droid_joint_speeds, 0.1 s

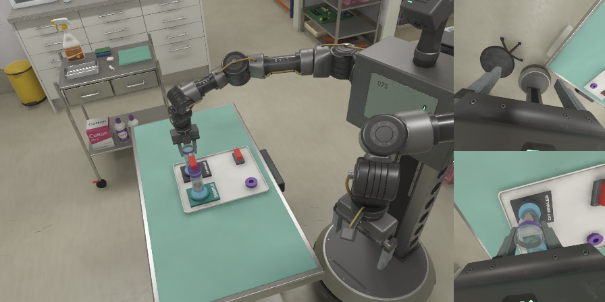R joints 89 47 -120 40 -68 23 19, 557 -620 131, 0 0 -100, -93 36 0, 47. L joints 131 15 -130 78 -74 44 144, 588 230 437, 0 0 -100, 0 -100 0, 110. Torso joints 710. Base. Camera 1049 476 1154, -40 -64 -66, -80 59 -9

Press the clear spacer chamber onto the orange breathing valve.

[-0.10, -0.05, -0.02, -0.12, 0.07, 0.07, -0.01, 0.63, 0.05, 0.19, 0.09, 0.25, 0.03, -0.13, 0.11, 0.00, -0.002, 0.000, 0.000, 0.00]
